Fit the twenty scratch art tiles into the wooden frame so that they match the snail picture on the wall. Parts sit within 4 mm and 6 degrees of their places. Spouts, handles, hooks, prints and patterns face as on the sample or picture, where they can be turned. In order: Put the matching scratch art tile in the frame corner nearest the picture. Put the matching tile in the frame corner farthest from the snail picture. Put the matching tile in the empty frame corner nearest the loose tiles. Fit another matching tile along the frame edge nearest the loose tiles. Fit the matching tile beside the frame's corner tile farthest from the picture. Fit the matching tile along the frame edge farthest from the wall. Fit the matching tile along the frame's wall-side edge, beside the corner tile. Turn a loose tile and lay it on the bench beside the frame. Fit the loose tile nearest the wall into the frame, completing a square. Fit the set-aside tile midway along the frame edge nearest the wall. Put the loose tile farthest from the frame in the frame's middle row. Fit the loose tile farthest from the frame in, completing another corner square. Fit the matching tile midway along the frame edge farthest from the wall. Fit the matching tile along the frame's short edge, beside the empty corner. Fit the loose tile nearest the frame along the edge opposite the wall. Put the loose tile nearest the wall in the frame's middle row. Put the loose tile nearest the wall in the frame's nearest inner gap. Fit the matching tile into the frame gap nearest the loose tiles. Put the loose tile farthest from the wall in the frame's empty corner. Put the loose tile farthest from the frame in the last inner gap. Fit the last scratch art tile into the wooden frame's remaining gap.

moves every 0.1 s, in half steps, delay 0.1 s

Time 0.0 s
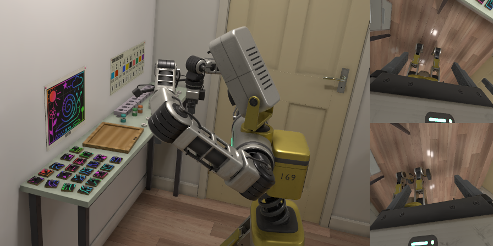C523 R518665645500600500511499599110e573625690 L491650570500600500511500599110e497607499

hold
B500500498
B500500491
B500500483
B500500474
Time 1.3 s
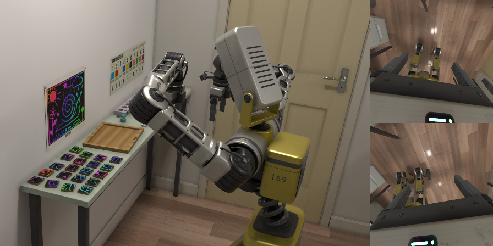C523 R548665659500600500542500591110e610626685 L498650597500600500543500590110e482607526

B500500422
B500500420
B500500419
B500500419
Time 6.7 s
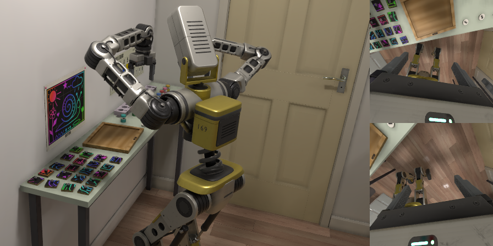C523 R529665748501600500565500576110e599625754 L464650701500600500566500576110e429607640

E623536
E605531
E573522
hold
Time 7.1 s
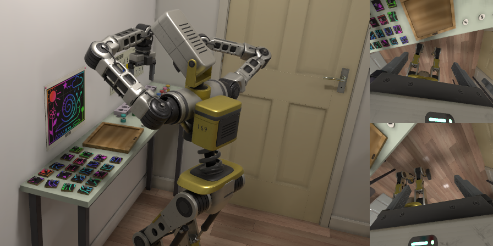C523 R529665748501600500565499576110e599625754 L464650701500600500566500576110e429607640

hold
hold
hold
hold
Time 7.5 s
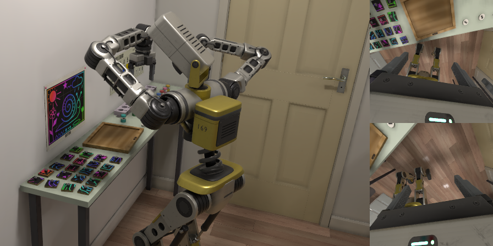C523 R529665748501600500565500576110e599625754 L464650701500600500566500576110e429607640

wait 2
L500500500500500500460
L497502497500498500460
L488510487501496502460
L474518477503492503460
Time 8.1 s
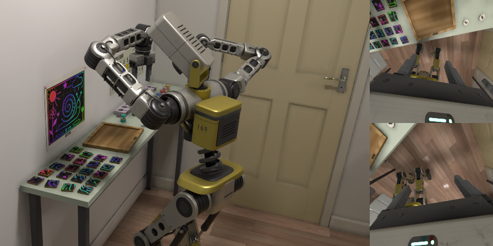C523 R529665748500600500565500576110e599625754 L463651700499600500564500576055e428608638

L459528462503486503470
L445538450504482505500
L433548437504478507500e464524417
L423556427505476509500e466530404
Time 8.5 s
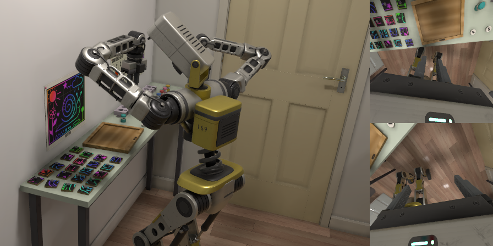C523 R529665748500600500565500576110e599625754 L454658692496600503556500583025e422611630

L420556424505474509500e471538400
L421558426505474509500e480544401
L421558426504474511500e488546405
L420556424504474511500e495552409
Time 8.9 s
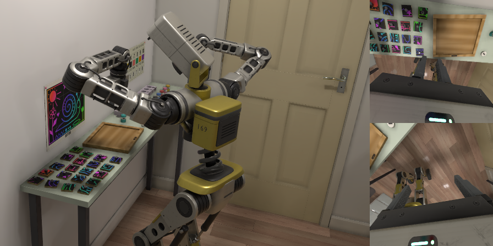C523 R529665748500600500565500576110e599625754 L436671675489599505539499592025e416619608

L420556424503474510500e503552409
L418558425501474510500
L419558427502474512500
L421556426502472512500
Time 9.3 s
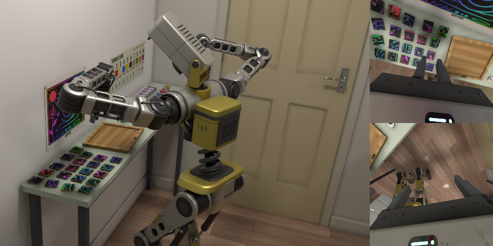C523 R529665748500600500565500576110e599625754 L419683659480598504519500598025e417631587

L421556426499472511500
L419556427499474511500
L418556425500474513500
L421556426500474513500
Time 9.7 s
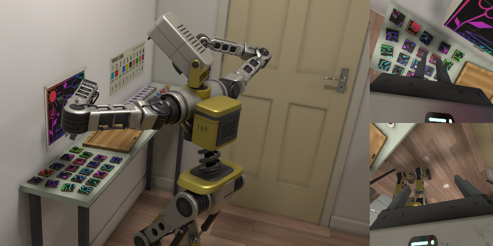C523 R529665748500600500565500576110e599625754 L401696642472596500499500600025e422642572

L428554434499476511500
L436552442499480509500
L450552453498484507500
L462550466499488504500
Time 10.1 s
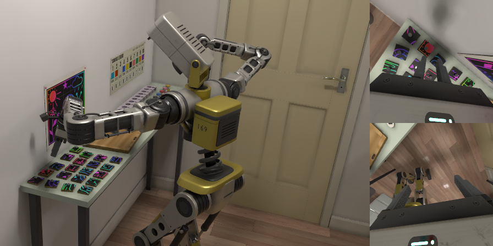C523 R529665748500600500565500576110e599625754 L386708628465594494482500598025e428648564

L475544479499492504500
L486538488
L494526495501498502500
L498514499
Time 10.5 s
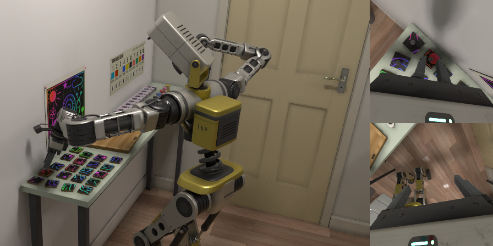C523 R529665748500600500565500576110e599625754 L381717623464593491477500597025e428650563

L501506502
hold
hold
hold
L500514500
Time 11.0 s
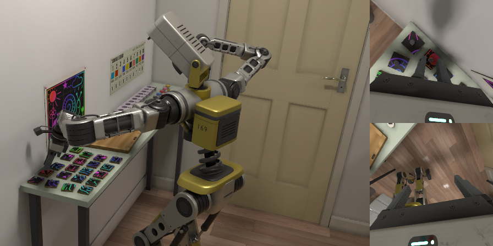C523 R529665748501600500565499576110e599625754 L381719624463593491477500597025e428650564

L498526501
L498520501
L500508500500500500475
hold
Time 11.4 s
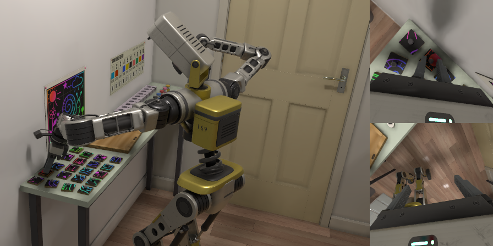C523 R529665748501600500565499576110e599625754 L381722624463593491477500597025e427650565

hold
hold
L500498500
L500482500
L500462500
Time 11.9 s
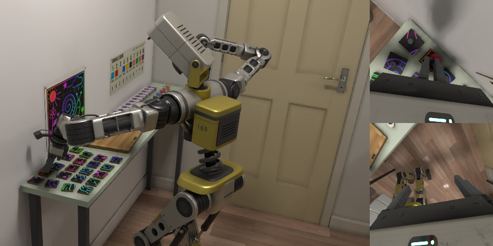C523 R529665748501600500565499576110e599625754 L381722624463593491477500597011e427650565

L501448504500502500500
L504444511500506500500
L513454528500516500500
L523468547500526500500
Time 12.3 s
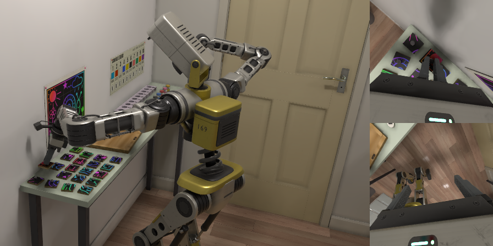C523 R529665748501600500565500576110e599625754 L382712625463593492479500598011e429649563

L532482570498540501500e481484527
L540492588500550500500e474478537
L546498603500558500500e467476548
L551500612499564498500
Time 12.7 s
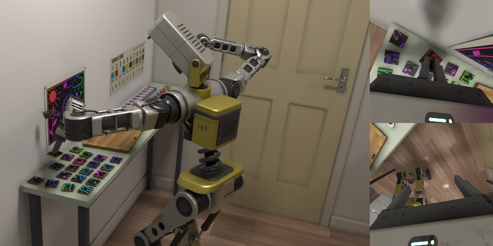C523 R529665748501600500565499576110e599625754 L390708642463593505513500599011e423645571

L555500617499568498500
L555502617502568499500
L555500617502568499500
L554500613502566499500e473482582
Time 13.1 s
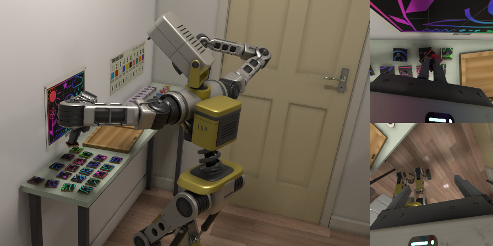C523 R529665748501600500565499576110e599625754 L400708664468593520554501584011e416642583

L549502604502560499500e479482582
L543506591500552500500
L533516574500542500500
L525524555502532499500
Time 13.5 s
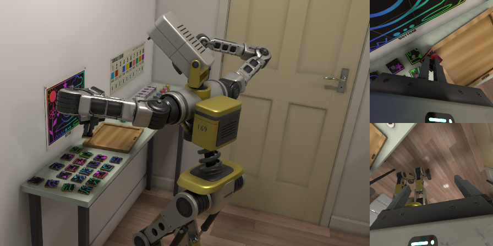C523 R529665748501600500565499576110e599625754 L411708687481593532586500551011e411639601

L515532535502522499500
L508532519500512500500
L502526508500504500500
L502516501
